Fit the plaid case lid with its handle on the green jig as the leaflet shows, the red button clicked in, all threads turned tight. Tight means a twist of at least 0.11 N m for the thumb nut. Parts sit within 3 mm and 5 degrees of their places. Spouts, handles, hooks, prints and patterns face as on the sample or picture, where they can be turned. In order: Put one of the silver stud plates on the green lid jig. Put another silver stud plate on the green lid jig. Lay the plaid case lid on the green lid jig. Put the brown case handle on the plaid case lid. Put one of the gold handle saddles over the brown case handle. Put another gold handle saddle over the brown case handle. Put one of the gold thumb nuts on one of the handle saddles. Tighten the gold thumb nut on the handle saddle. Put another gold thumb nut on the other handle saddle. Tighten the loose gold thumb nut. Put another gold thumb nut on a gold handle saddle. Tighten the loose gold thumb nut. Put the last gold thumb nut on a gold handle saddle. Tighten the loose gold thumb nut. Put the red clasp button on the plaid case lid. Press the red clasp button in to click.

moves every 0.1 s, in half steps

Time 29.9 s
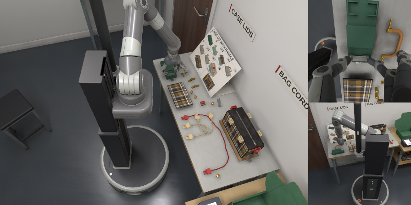C557 R530821529500600500596500527049t500462676i530609669m500534678r470609669e477671511

Rt500497500
Rt500498500m500503500
Ri500507495m500502500r500507495
R500496500i500511492r500511492
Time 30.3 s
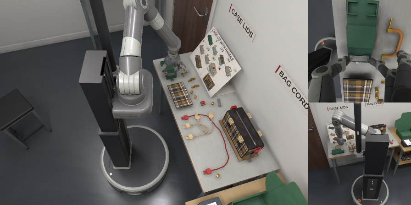C557 R530821529500600500596500527055t500460676i530611668m500538678r470611668e477671511

R500480500i500512491r500512491
R500462500i500508493r500508493
R498456498i500505496r500505496
R498460498i500503497r500503497
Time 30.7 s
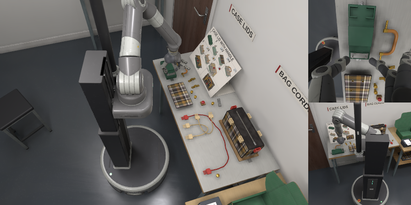C557 R530814529500600500596500527056t500460676i530621661m500538678r470621661e475666508

R500476500i500505496r500505496
R500492500
hold
Ri500501499r500501499
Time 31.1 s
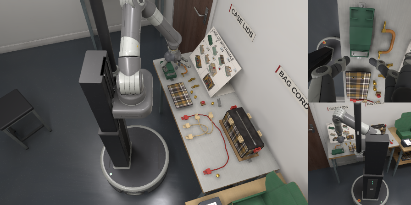C557 R530811529500600500596500527056t500460676i530625657m500538678r470625657e474664507

hold
Rt500492503m500508502
Rt500475505m500525504
Rt500459503m500541502
Rt500457498m500542498
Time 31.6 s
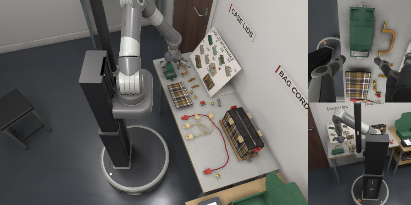C557 R530811529500600500596500527101t500438681i530625657m500563682r470625657e474664507

Rm500528496
Rt500483495
Rt500493497
Rt500497498m500501499
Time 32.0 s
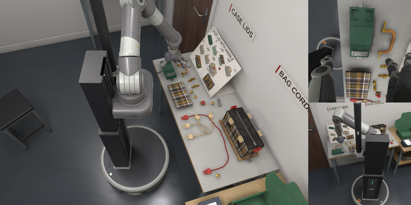C557 R530811529500600500596500527153t500409677i530625657m500590679r470625657e474664507

R498496498t500503499m500496499
R484480492t500511499m500488499
R468462483500502502500t500511500m500489500
R459442465t500510500m500489500e463448459
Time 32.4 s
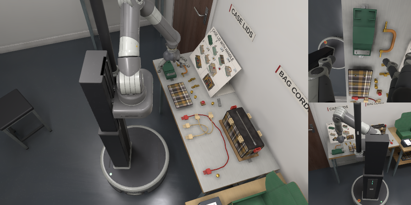C557 R527807527500600500596500527139t500418676i530625657m500579678r470625657e471660504

R465434447500504502500t500508500m500488500e477432442
R495444432500508504500t500507500m500489500e517436440
R533462421498510506500t500506499m500489500e543456453
R561484421498510506500t500506499m500488500e558482475
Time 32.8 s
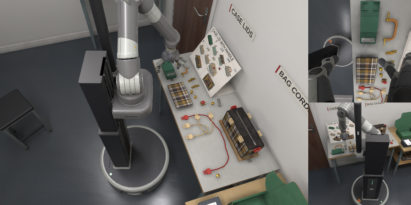C557 R526795513498600500598502522117t500426676i530625657m500566678r470625657e472646492

R573498429498508506500t500507500m500488500e566500493
R577506431498508504500t500508500m500488500
R581508432498508504500t500509500m500488500
R581508432498510504500t500509500m500488495
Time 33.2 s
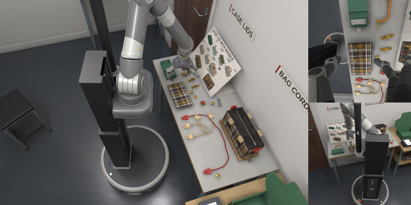C557 R540795499494600500598506517097t500433676i530625657m500553678r470625657e488647490

R581508432498510504500t500510500m500489491
R579508433500508504500t500510500e570524495
R579508433500508504500t500510500
R581510434498508504500t500509499
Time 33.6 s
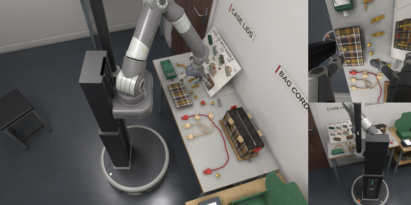C557 R560797482490599500599510509072t500445676i530625657m500540670r470625657e504652488

R583514440498508502500t500511492
R585522446500508502500t500504498m500498499
R585530454500508502500t500506501i500496503m500490498r500496503
R587540464498506502500t500504495i500499500m500501500r500499500e574564497
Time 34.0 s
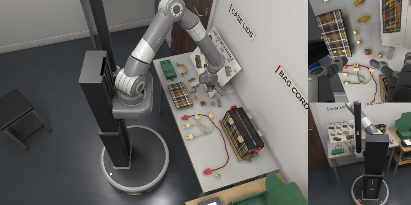C557 R579802470487599500599513503061t500453673i530624658m500537668r470624658e522662485

R588548478498504500500t500507498i500499501m500495499r500499501e570572499
R586554488500504500500t500512496i500495504m500488496r500495504e566576495
R578556497t500500497i500502499m500502500r500502499
R560548503t500497497m500509502
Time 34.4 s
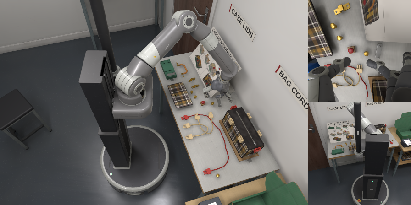C557 R595812467485599499599515500043t500463670i530621660m500529666r470621660e537679484

R540534507
R518516506t500496499
hold
hold
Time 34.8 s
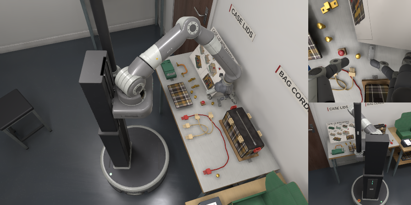C557 R603819468485599500599515500059t500458667i530624658m500540669r470624658e541685484

R500498500
hold
R502498500
hold
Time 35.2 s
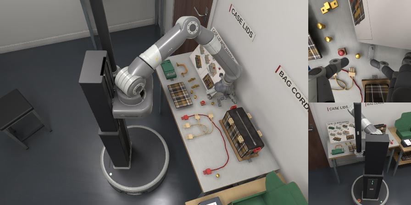C557 R603818468486599500599514500060t500458667i530624658m500540669r470624658e540684484

hold
hold
R500512502
R498526502
R498534500
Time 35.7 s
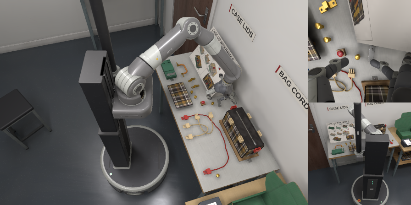C557 R603821468486599500599514500060t500458667i530624658m500540669r470624658e541686484

R496532500
R496528502
R498524502
R498514500500502500500
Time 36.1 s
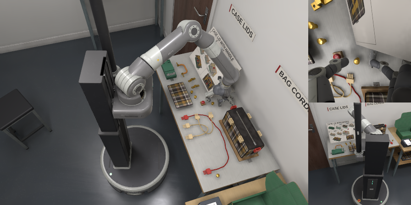C557 R602828468486599500599514500060t500458667i530624658m500540669r470624658e543691484

R500504498
R500500494
R500500488
R500498478e502498496
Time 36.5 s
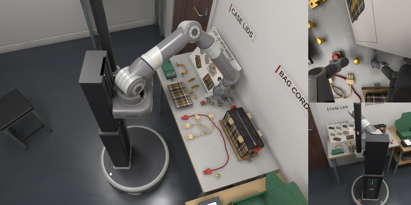C557 R602828467486599500599514499060t500458667i530624658m500540669r470624658e543691483

R499498470
R499500464
R501500460
R501500462
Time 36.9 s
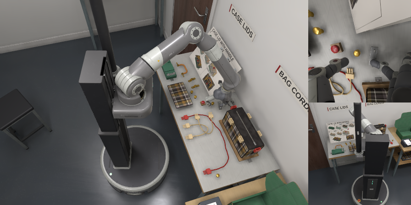C557 R602828460486599500599514499060t500458667i530624658m500541669r470624658e545690480

R499500468
R500500478
R500500484
hold
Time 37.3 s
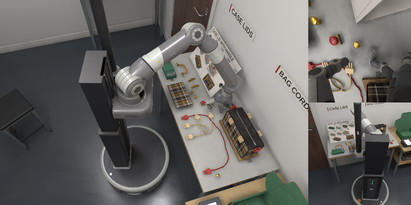C557 R602828454486599500599514499060t500458667i530624658m500541669r470624658e547689477

R500498498
R500494504
R500488508
R500476506
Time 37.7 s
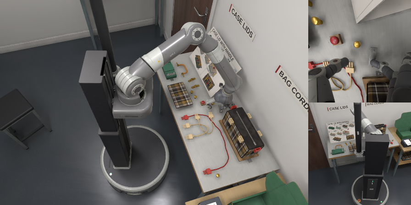C557 R602827455486599500599514499060t500458667i530624658m500541669r470624658e546688478

R500468500
R500472498
R498480500
hold
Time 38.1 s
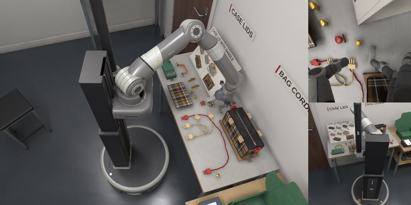C557 R602821455486599500599514499060t500458667i530624658m500541669r470624658e545684478

R500496500
hold
hold
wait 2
R500502500
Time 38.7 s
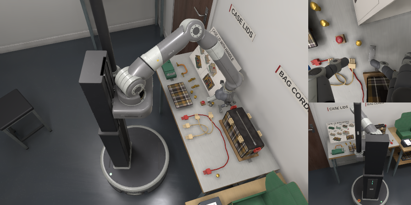C557 R602821455486599500599514499060t500458667i530624658m500541669r470624658e544684478

R498502500
hold
hold
hold
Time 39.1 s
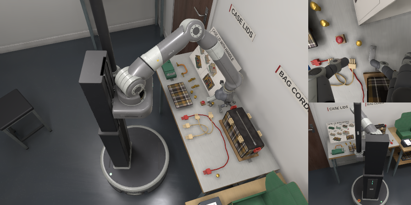C557 R602821455486599500599514499060t500458667i530624658m500541669r470624658e544684478

R510484502500500496500t500506494m500492491e492492506
R522474504500500490500t500513491m500488491e488486508
R540496507500500482500m500489493
R552526507500500478500t500507495m500491498
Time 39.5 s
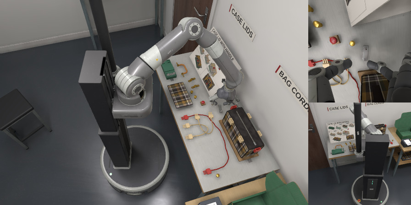C557 R609819456495600500600505499037t500469659i530624658m500529660r470624658e543683479

R538538505500500486500
R514536502500500494500t500501500m500495500
R502520500t500502501
Rt500505501m500498500
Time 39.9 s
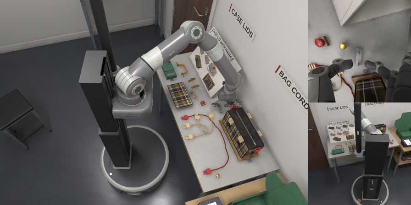C557 R612825456500600500600500499029t500471657i530624658m500523660r470624658e545687479

R500500500i500499500m500498499r500499500
Ri500497502r500497502
R500504500t500499500i500501499m500499500r500501499
R500518500t500500499i500503498m500498499r500503498
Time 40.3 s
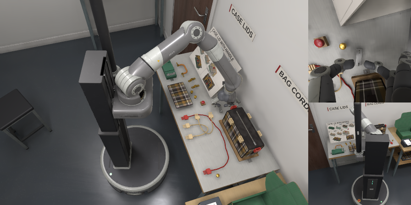C557 R612826457500600500600500499024t500474658i530619662m500522660r470619662e545687479

R500534498t500501500i500506494m500500501r500506494
R500538498
R498534498i500503497r500503497
R500518500
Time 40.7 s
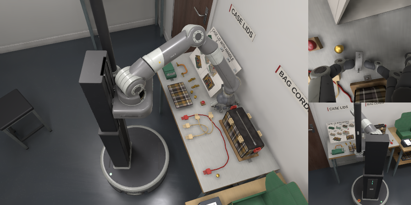C557 R612834456500600500600500499023t500475658i530624657m500522660r470624657e548692478

hold
hold
hold
Rt500505500m500495500
hold
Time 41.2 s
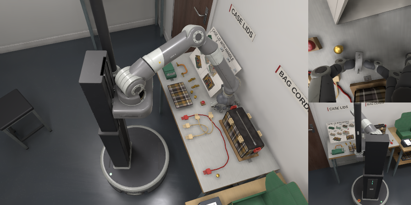C557 R612834456500600500600500499019t500477658i530625657m500519661r470625657e548693478

Rm500494500
Rt500504500m500494500
Rm500494500
Rt500500499i500499502m500498498r500499502
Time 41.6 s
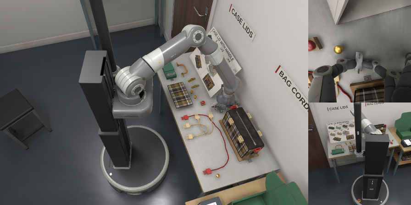C557 R612834456500600500600500499013t500480659i530625657m500516662r470625657e548693478

Ri500495504m500498497r500495504
Ri500493506r500493506
Rt500502499i500496504m500497499r500496504
Ri500501499r500501499
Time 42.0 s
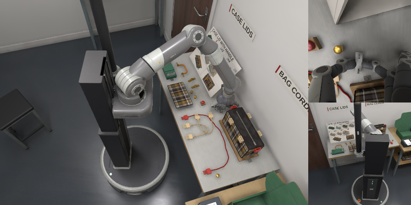C557 R612834456500600500600500499013t500479658i530618663m500515660r470618663e548693478

hold
R500494500i500499500r500499500
R500482500i500497502r500497502e492490506
R500470500i500495503r500495503e488480506
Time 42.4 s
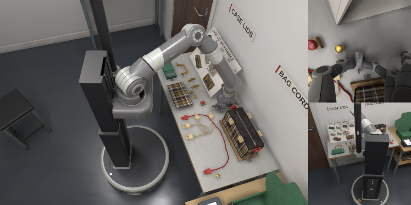C557 R612831456500600500600500499013t500479658i530616664m500515660r470616664e547692478

R500464500e488474502
R500470500e492480500
R500486498e496492502
hold
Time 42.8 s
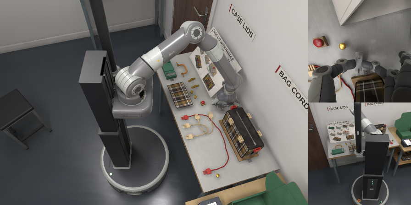C557 R612826456500600500600500499013t500479658i530613666m500515660r470613666e545688479

hold
hold
R478480498
R454460499500496500500
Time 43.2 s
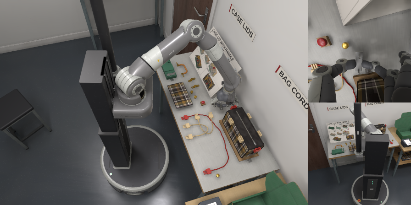C557 R611825456500600500600500499013t500479658i530613666m500515660r470613666e544686479

R432444505500492500500
R420438510500486500500
R414442524500480500500e436420509
R411450536500476502500e432430513
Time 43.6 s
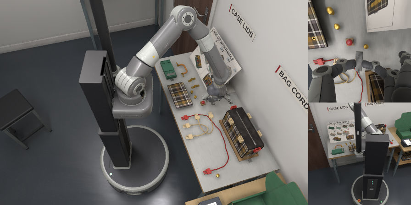C557 R591811460501600500599499512013t500479658i530613666m500515660r470613666e533668480

R413460552500470502500
R417470564498464502500
R421482571498462502500
R425490579500460502500
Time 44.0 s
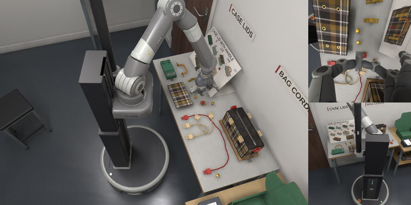C557 R573805474501600500592499539013t500479658i530613666m500515660r470613666e518656482

R430492581500458502500
R430494583500458502500e444486523
R430496583500460502500
R430496583500458500500
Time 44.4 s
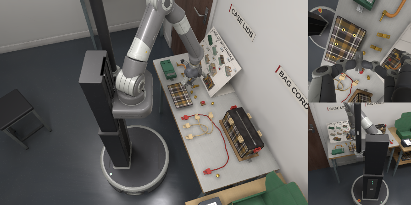C557 R558804493500600500575500566013t500479658i530613666m500515660r470613666e506652487

R432494581500458500500
R430494581500458502500
R430494583500458502500
R430496583500460500500e448500519
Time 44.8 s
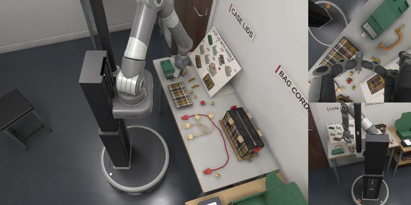C557 R542803511500600500549500587013t500479658i530613666m500515660r470613666e495650490

R432494581500460500500e448502521
R430494581502458502500e452504519
R430494583502458502500e456504515
R432496583500458500500e460508515
